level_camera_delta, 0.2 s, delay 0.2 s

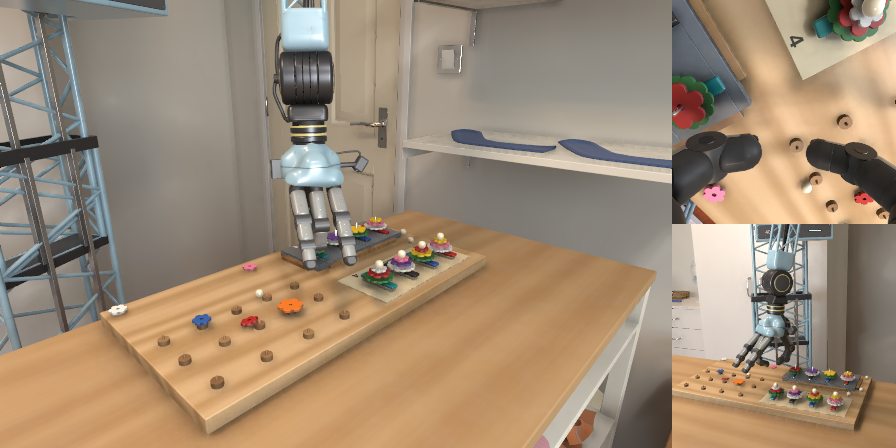R -42 287 722, 2 99 -10, 26 -10 -96, 32, tips 0 -29 158, 30 124 157, 0 26 160, -30 124 157. Camera 373, 0 32 95, 100 1 0

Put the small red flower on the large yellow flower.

R463505439499534500501t500500500i500500500m500499500r500500500
